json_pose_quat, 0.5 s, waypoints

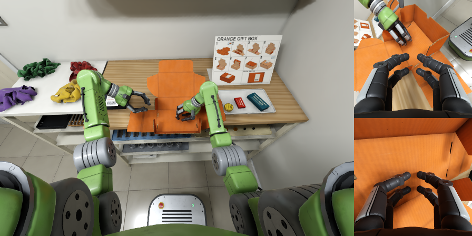R 566 -25 900, 4 47 -88, 7 88 47, 11, tips 19 -12 145, 18 16 146, -18 16 146, -18 -13 145. L 548 162 1022, 4 -73 -68, -75 43 -50, 15, tips 18 16 147, 18 -16 147, -18 -16 147, -18 15 146. Base. Head 0 56. Camera 103 1 1573, 56 0 -83, 0 -100 0
{"right": {"position": [0.566, -0.025, 0.900], "rotation": [0.011, 0.040, 0.969, 0.242], "gripper": 0.011, "thumb": [0.019, -0.012, 0.145], "index": [0.018, 0.016, 0.146], "middle": [-0.018, 0.016, 0.146], "ring": [-0.018, -0.013, 0.145]}, "left": {"position": [0.548, 0.162, 1.022], "rotation": [0.147, 0.382, -0.834, 0.370], "gripper": 0.015, "thumb": [0.018, 0.016, 0.147], "index": [0.018, -0.016, 0.147], "middle": [-0.018, -0.016, 0.147], "ring": [-0.018, 0.015, 0.146]}, "base": [0.000, 0.000, 0.000], "head": [0.001, 0.977]}

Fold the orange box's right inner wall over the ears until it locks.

{"right": {"position": [0.565, -0.024, 0.894], "rotation": [0.008, 0.041, 0.969, 0.243], "gripper": 0.021, "thumb": [0.018, -0.021, 0.148], "index": [0.018, 0.016, 0.147], "middle": [-0.018, 0.016, 0.147], "ring": [-0.018, -0.019, 0.148]}, "left": {"position": [0.549, 0.188, 0.994], "rotation": [0.257, 0.621, -0.679, 0.297], "gripper": 0.016, "ring": [-0.018, 0.016, 0.147]}}
